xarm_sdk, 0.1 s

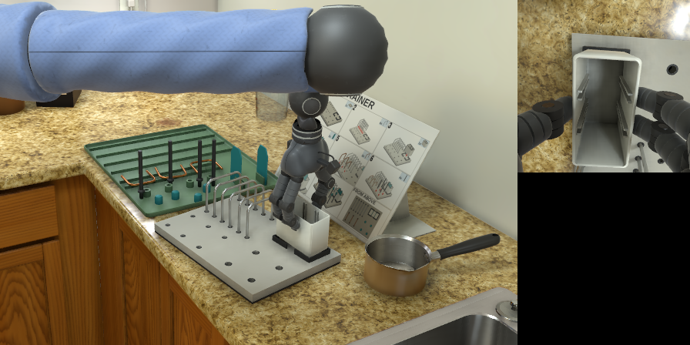R 671 -496 115, 9 2 -100, -97 23 -8, 51, tips 0 -38 176, 15 36 178, -15 36 178. Base. Camera -488 -1189 839, 74 52 -43, 59 -81 4
arm.set_servo_cartesian([670.7, -496.2, 115.3, -175.2, 2.6, -103.1])
arm.set_gripper_position(286)
arm.move_thumb(0.0, -37.5, 176.4)
arm.move_index(15.2, 36.2, 177.9)
arm.move_middle(-15.2, 36.1, 177.8)
base.move(0.0, 0.0, 0.0)

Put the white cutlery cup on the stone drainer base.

arm.set_servo_cartesian([671.9, -496.2, 113.7, -177.1, 1.7, -103.2])
arm.set_gripper_position(202)
arm.move_thumb(0.0, -27.4, 174.3)
arm.move_index(15.2, 27.6, 176.1)
arm.move_middle(-15.2, 27.5, 176.1)
